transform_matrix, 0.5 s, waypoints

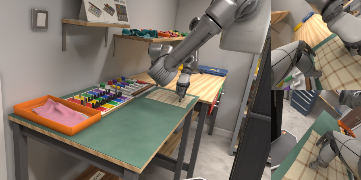R 300 -140 16, 0 0 -100, 0 100 0, 47, tips 11 7 134, 16 95 135, 7 47 80, -11 44 71. L 455 -146 75, 0 0 -100, 0 100 0, 39, tips 12 -13 134, 16 -89 136, 7 -47 80, -11 -43 72. Base. Camera 6 1169 434, 40 -87 -29, -89 -45 11
right matrix: -1.000 0.000 -0.001 0.300 0.000 1.000 0.004 -0.140 0.001 0.004 -1.000 0.016; gripper: 0.047; thumb: 0.011 0.007 0.134; index: 0.016 0.095 0.135; middle: 0.007 0.047 0.080; ring: -0.011 0.044 0.071
left matrix: -1.000 0.001 0.000 0.455 0.001 1.000 0.001 -0.146 0.000 0.001 -1.000 0.075; gripper: 0.039; thumb: 0.012 -0.013 0.134; index: 0.016 -0.089 0.136; middle: 0.007 -0.047 0.080; ring: -0.011 -0.043 0.072
base: 0.000 0.000 0.000

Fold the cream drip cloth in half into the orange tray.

right matrix: -1.000 -0.001 0.000 0.300 -0.001 1.000 0.005 -0.140 0.000 0.005 -1.000 0.013; gripper: 0.027; thumb: 0.012 0.016 0.134; index: 0.017 0.084 0.135; middle: 0.007 0.047 0.075; ring: -0.011 0.044 0.067
left matrix: -1.000 0.000 0.003 0.455 0.000 1.000 0.001 -0.146 -0.003 0.001 -1.000 0.075; middle: 0.007 -0.047 0.081
base: 0.000 -0.001 0.000
